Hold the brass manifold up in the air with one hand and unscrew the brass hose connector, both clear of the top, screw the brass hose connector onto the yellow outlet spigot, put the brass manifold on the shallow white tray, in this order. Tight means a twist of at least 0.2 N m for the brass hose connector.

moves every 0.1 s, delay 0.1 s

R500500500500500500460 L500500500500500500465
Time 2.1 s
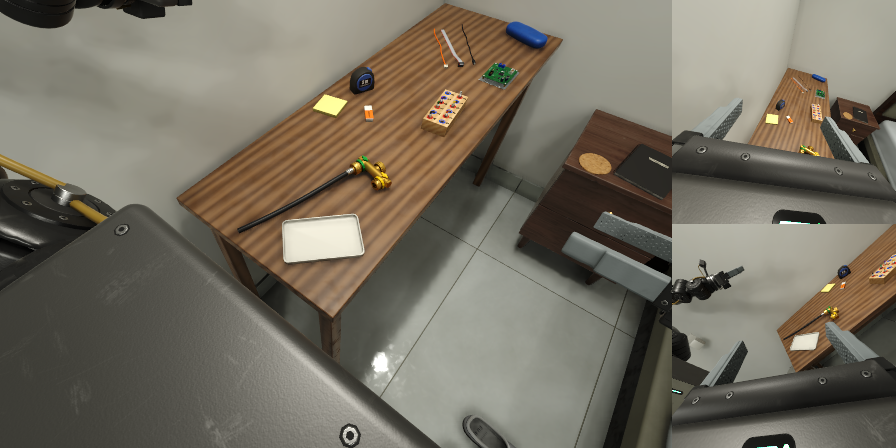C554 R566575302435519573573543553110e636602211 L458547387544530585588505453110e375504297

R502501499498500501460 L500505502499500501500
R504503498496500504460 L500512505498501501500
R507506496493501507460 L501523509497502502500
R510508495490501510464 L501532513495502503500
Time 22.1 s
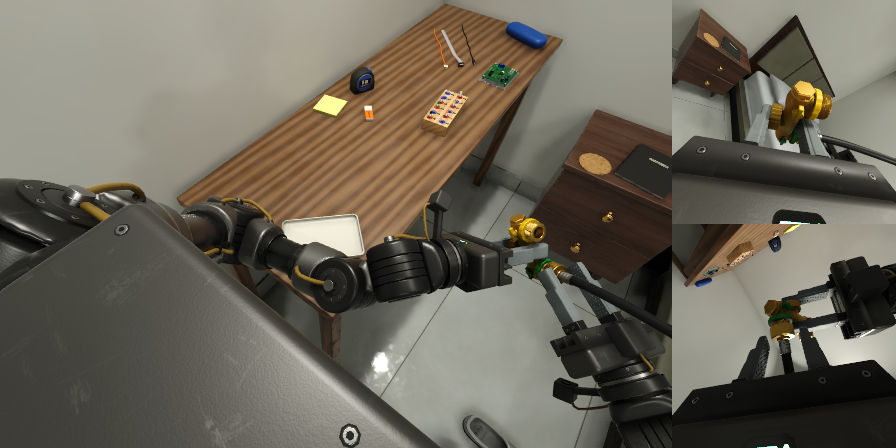C554 R580610310482492598404478481043e617623183 L575612320595513527529436429036e456624335

R501503501490523526460
R500502500495513514460
R499501500498504504460
R499499500501497497500
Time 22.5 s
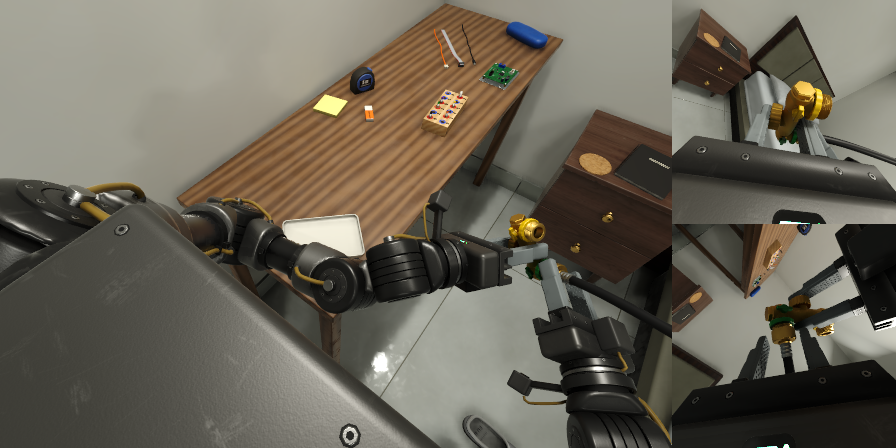C554 R580611310510503599415449511037e594638186 L575612320595513527529436429036e456624334

R500499500503493492469
R499499499506488486500
R497498499508483480500
R496498499510477474500e556464495
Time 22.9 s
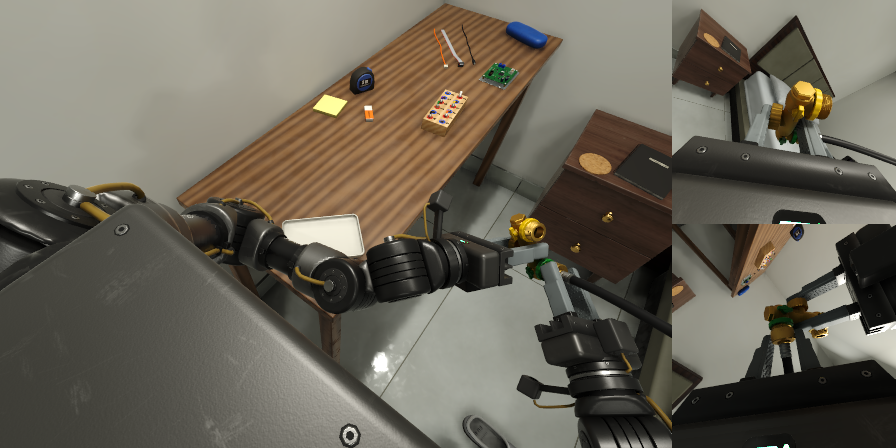C554 R580611310498497600408461497030e601635184 L575612320595513527529436429036e456624334

R496498499512473470500
R496499499512471468500
R496500498513470467500
R495500498513470467500
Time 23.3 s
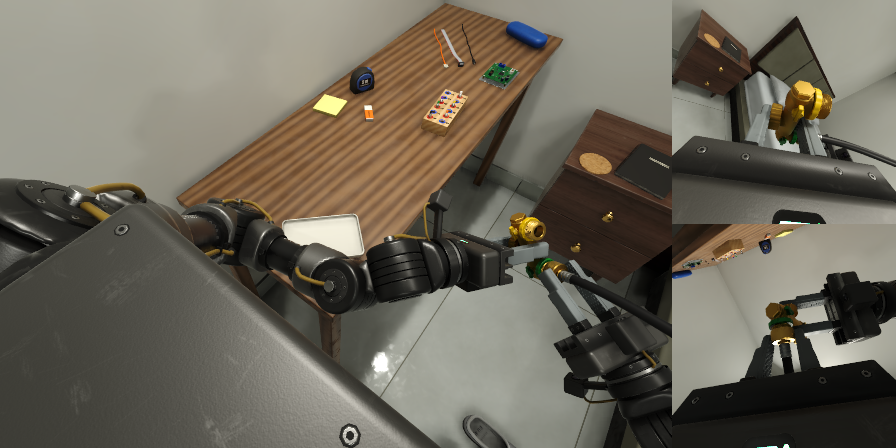C554 R578610310459490590409504459030e621620185 L575612320595513528529436429036e456625334

R496500498513471467500
R496500498513471467500
R497501498513471467500
R497501498513471468500
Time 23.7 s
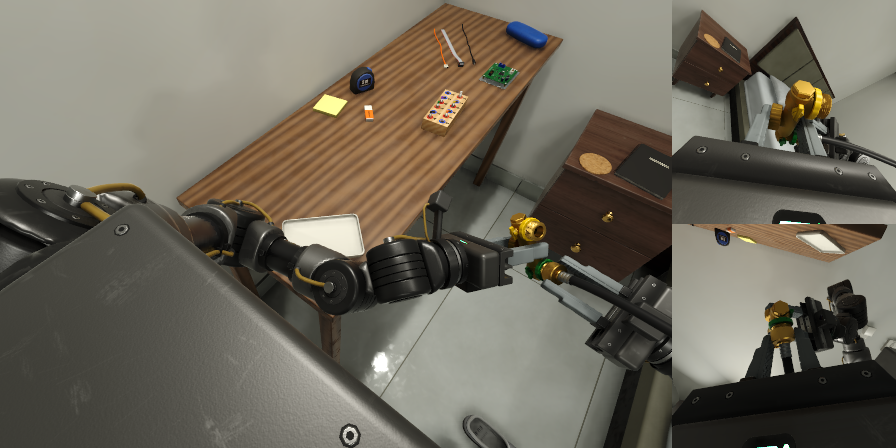C554 R577610309423502564445549432030e635604197 L575612320595513528529436429036e456625334

R497502498513471468500
R498502498513471467500
R499502498513471467500
R499502498513471467500
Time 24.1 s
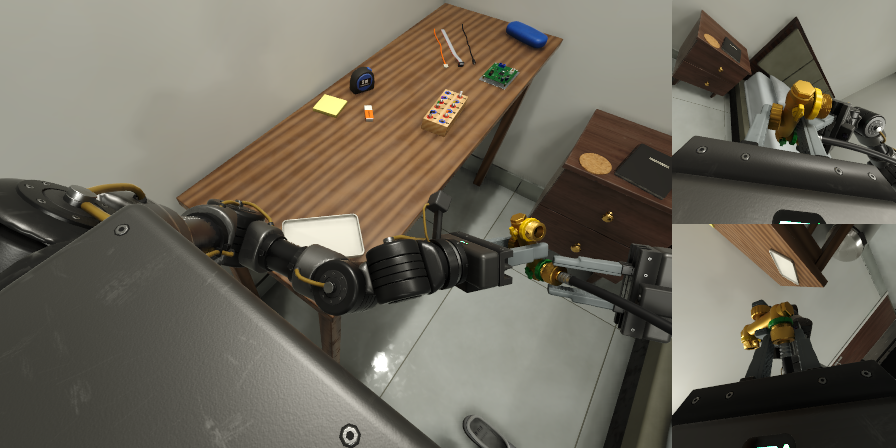C554 R577611307411531533501574433030e643584217 L575612320595513528529436429036e456625334

R500503498514470466500 L499499499500501501500
R500503498514470466500
R501503499514470467500e483439543
R502502499513470467500
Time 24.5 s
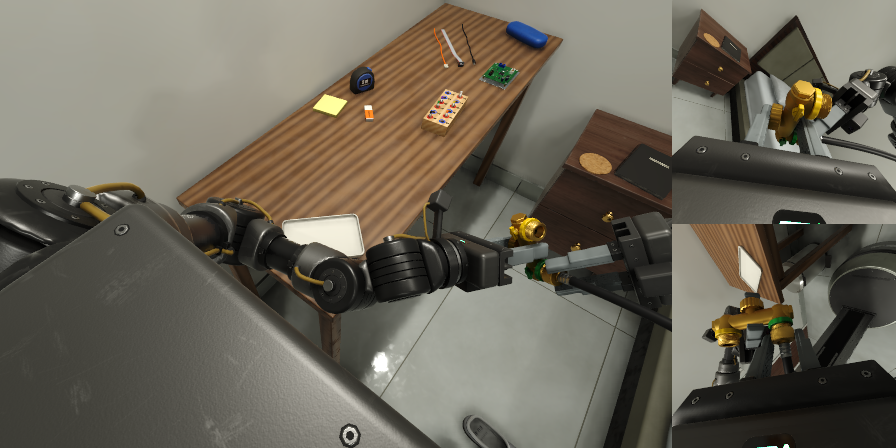C554 R577612306425566507558571460030e641559236 L574612320595513527529436429036e456624334

R503501499513470467500
R503501498513471467500
R504501499514471468500
R503500499512474472500
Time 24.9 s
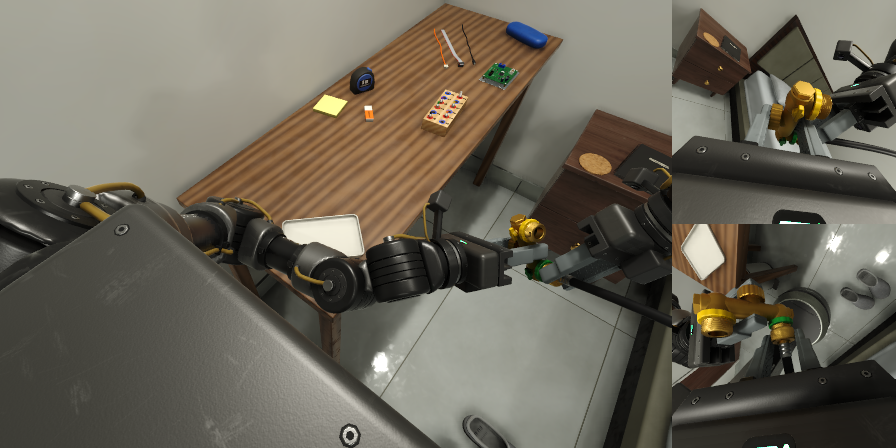C554 R578613306462592498592538502030e632538251 L575612319595513527529436429036e456624334

R503499499510478476500
R502499499507484483500
R502499500505489488500
R501499500502494494500
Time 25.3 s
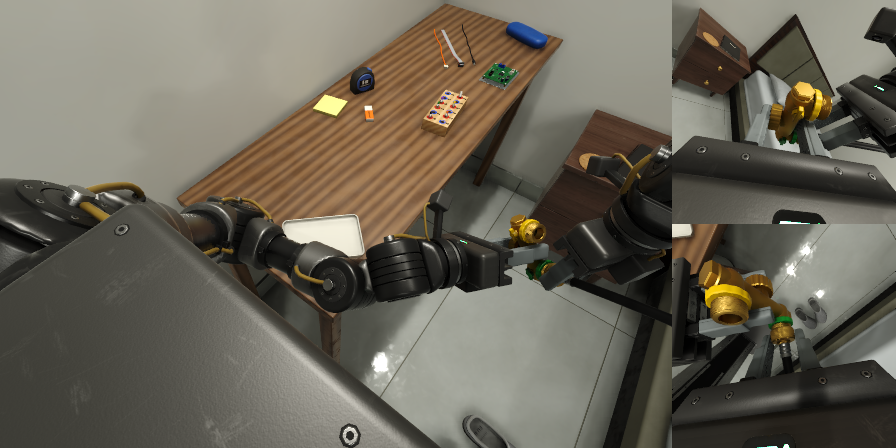C554 R580613306491600504594507532030e623527257 L575612319595513527529436429036e456624335

R501499499501497498500
hold
R500500499500500500500
hold
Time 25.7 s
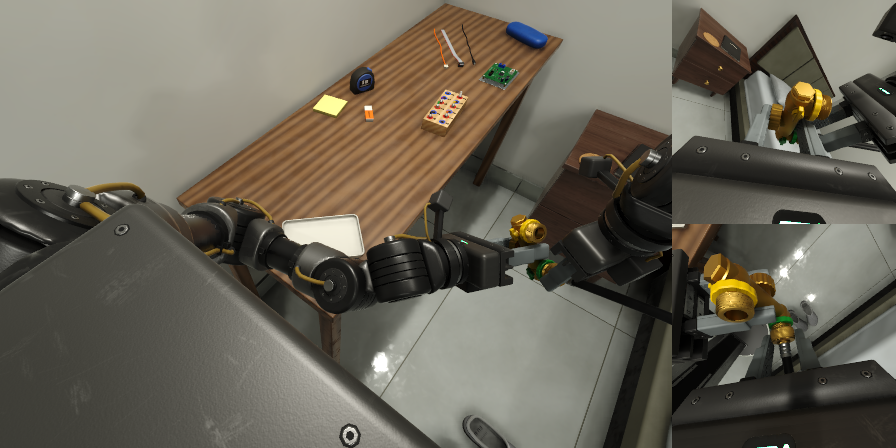C554 R580613306495600506593503536030e621525259 L575612319595513527529436429036e456624334

L499500501
R499500500499501501513
R499501500499502502500
R499501500498504504500
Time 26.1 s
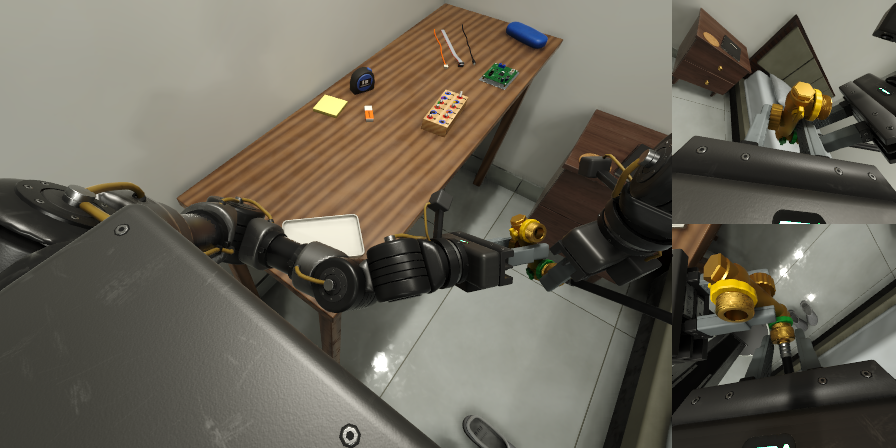C554 R580613306495600505593503536038e621525259 L575612320595514527529436429036e456624335

R498500499497507508500
R498499498494513514500
R498498497491519521500
R498497497488526529500
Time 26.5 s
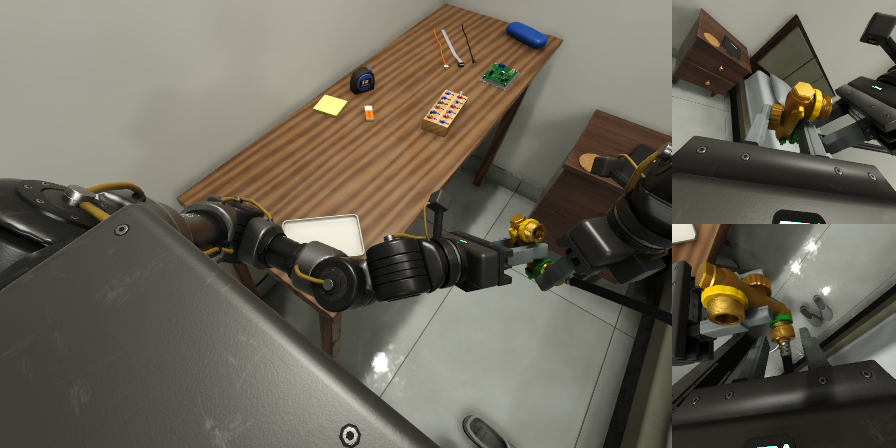C554 R579613306482598501596517523043e624528257 L575612320595514527529436429036e456624335

R497497498486532536500
R497497499484537540500
R497497500484538542500
R497496501484538542500 L500499499500500499500
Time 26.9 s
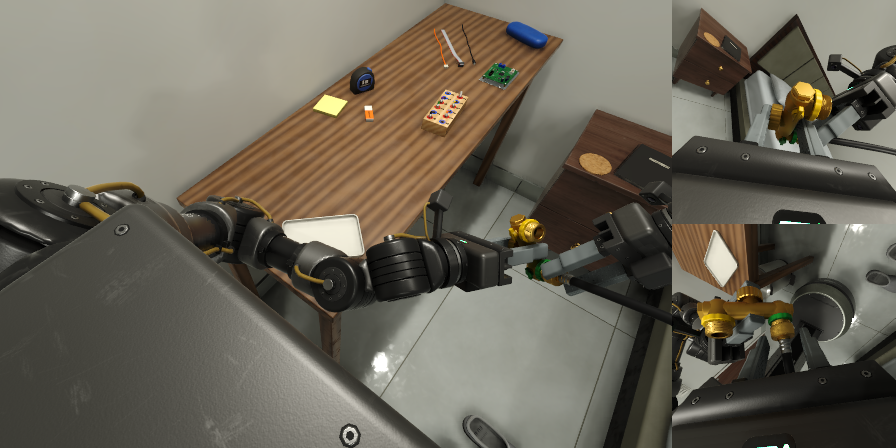C554 R578612305437578501575561474043e636544246 L575612320595514527529436429036e456624335

R497496501484538542500
R498496502484537542500
R499496502484537542500e500576433
R500496503484538542500e490573431
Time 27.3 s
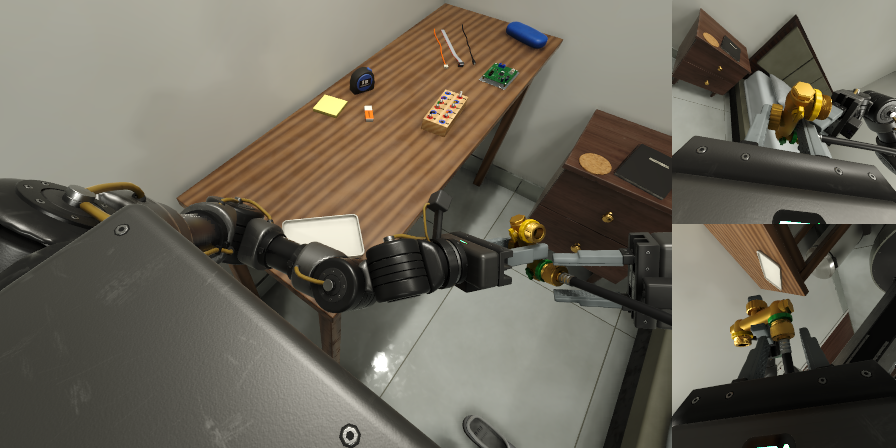C554 R577611306411536529510575435043e644573224 L575612320595513527529436429036e456624335

R500496503483539542500e481570431
R501496503483539543500e472565436 L499499500
R502496503484539543500
R503497503484539543500
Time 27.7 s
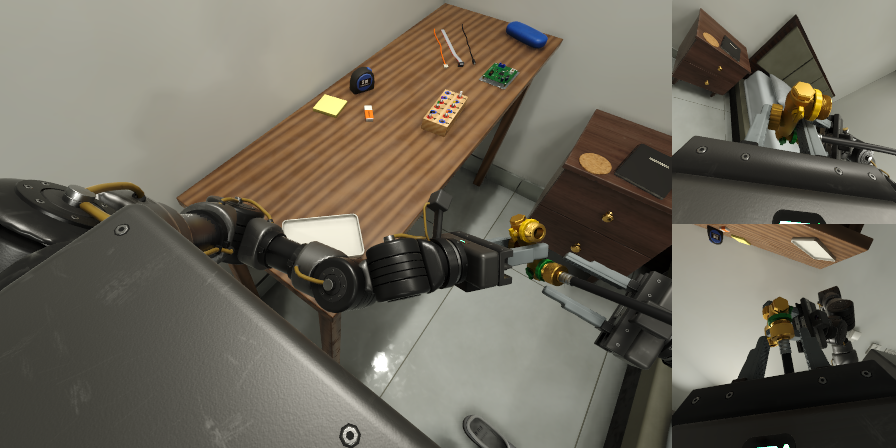C554 R578610308427501569438543434043e638600199 L574612320595513527529436429036e456624335

R503498502484539542500
R503499503484539542500
R504500503484539542500
R503502503486535539500
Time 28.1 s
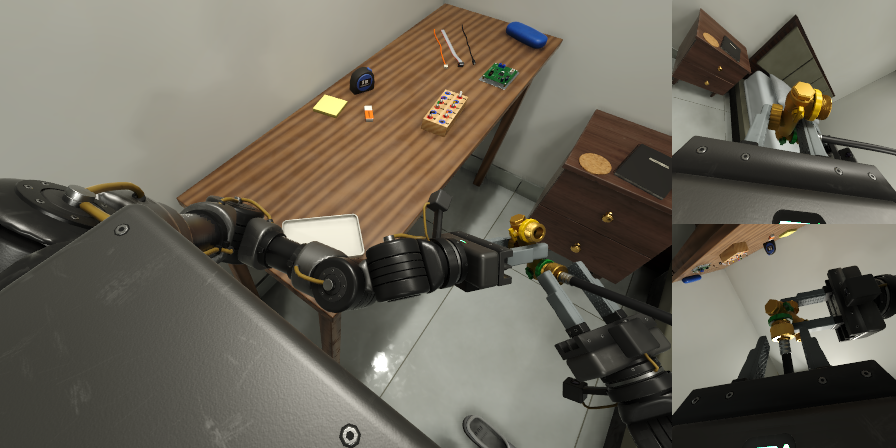C554 R579609309475492596405485474043e621620183 L575612320595513527529436429036e456624335

R502503501488529532500
R500502500492519520460
R500500500496508509460
R500500500500500500460
